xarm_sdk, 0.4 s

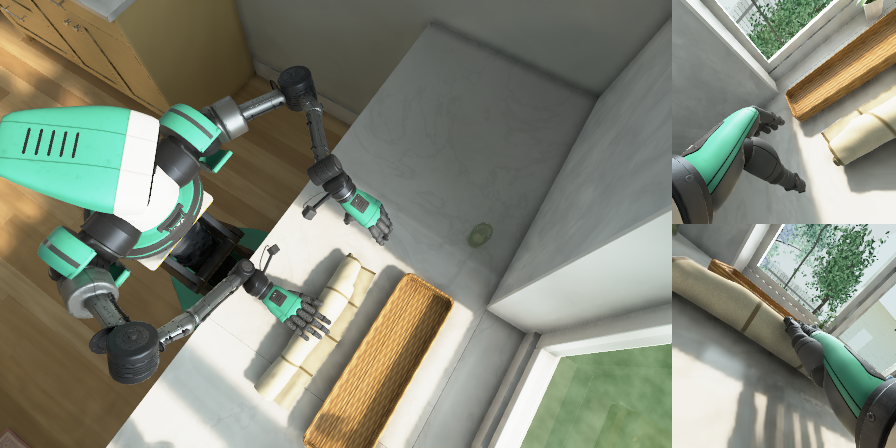R 526 3 910, 50 0 -87, 87 -1 50, 29, tips 55 104 74, 26 144 97, 4 153 101, -18 145 98, -40 124 84. L 555 252 1068, 11 -1 -99, -99 -1 -11, 94, tips 15 7 124, 21 -102 126, 4 -101 125, -12 -101 121, -28 -98 106. Base. Camera 715 -87 2082, -21 29 -93, 83 55 -2
right.set_servo_cartesian([525.6, 2.7, 909.7, 150.0, -0.1, 89.6])
right.set_gripper_position(261)
right.move_thumb(55.3, 104.0, 73.9)
right.move_index(26.3, 143.9, 96.7)
right.move_middle(4.1, 153.0, 101.5)
right.move_ring(-17.7, 144.7, 97.6)
right.move_little(-39.8, 123.7, 84.3)
left.set_servo_cartesian([554.9, 252.3, 1067.9, -173.8, -0.5, -89.4])
left.set_gripper_position(832)
left.move_thumb(14.9, 7.4, 124.3)
left.move_index(21.1, -101.7, 125.6)
left.move_middle(3.6, -101.4, 125.4)
left.move_ring(-12.4, -101.3, 121.5)
left.move_little(-27.5, -98.1, 105.5)
base.move(0.0, 0.0, 0.0)

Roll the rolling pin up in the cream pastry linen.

right.set_servo_cartesian([594.0, 1.7, 910.5, 150.7, -0.1, 89.6])
right.set_gripper_position(260)
right.move_thumb(56.0, 103.0, 75.2)
right.move_index(26.6, 144.5, 95.2)
right.move_ring(-17.8, 144.8, 97.5)
right.move_little(-39.8, 121.7, 85.3)
left.set_servo_cartesian([555.7, 252.3, 1067.5, -173.9, -0.5, -89.4])
left.move_thumb(15.1, 7.2, 125.0)
left.move_index(21.0, -101.7, 125.7)
left.move_middle(3.7, -101.6, 125.4)
left.move_ring(-12.4, -101.5, 121.4)
left.move_little(-28.2, -101.0, 103.9)
